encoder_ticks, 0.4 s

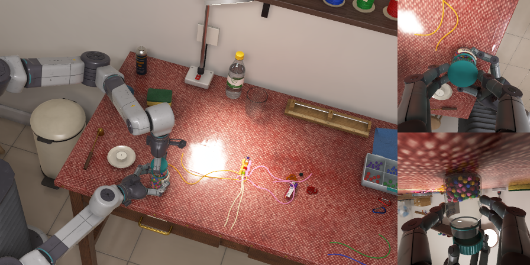R joints 74 5 -95 75 -12 -15 -12, 643 283 54, 48 82 -31, -86 51 0, 57, tips 0 -37 145, 12 37 147, -12 37 147. L joints 79 48 -57 103 76 -106 149, 641 287 123, 1 0 -100, 18 -98 0, 47, tips 0 32 145, 12 -33 146, -12 -32 147. Torso joints 152. Camera 993 -781 1662, -14 62 -77, 95 30 7
2885,2107,971,2905,1910,1872,1908,57,0,-37,145,12,37,147,-12,37,147,2948,2589,1401,3221,2909,839,3743,47,0,32,145,12,-33,146,-12,-32,147,152

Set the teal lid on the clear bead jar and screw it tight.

2884,2107,972,2904,1908,1872,1908,43,0,-8,136,12,13,141,-12,14,141,2949,2585,1400,3213,2908,840,3739,32,0,3,135,12,-10,140,-12,-9,141,152
